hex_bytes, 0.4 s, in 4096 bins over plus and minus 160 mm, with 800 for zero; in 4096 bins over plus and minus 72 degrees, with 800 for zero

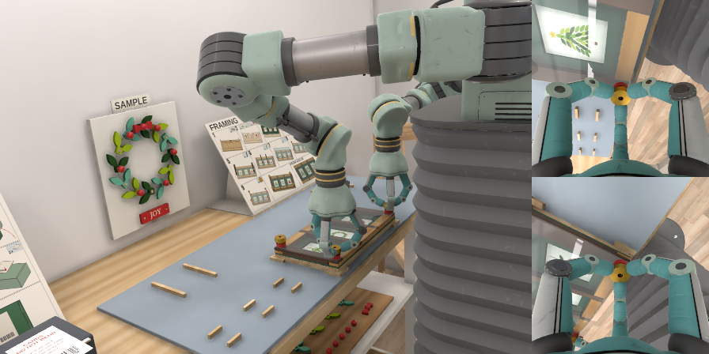R 269 438 1115, -1 100 0, 78 0 -62, 20, tips 0 -18 132, 16 8 132, -16 9 132. L 102 438 892, 0 100 -1, 100 0 8, 20, tips 0 18 132, 16 -9 132, -16 -8 132. Base. Camera 492, -3 28 96, 100 9 0

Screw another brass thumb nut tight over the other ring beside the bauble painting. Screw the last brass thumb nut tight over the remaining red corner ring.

8018037FB805805D05F6B8008008008008008008008008008048017FB8057FED02F6480080080080C8077FE800800800800800800
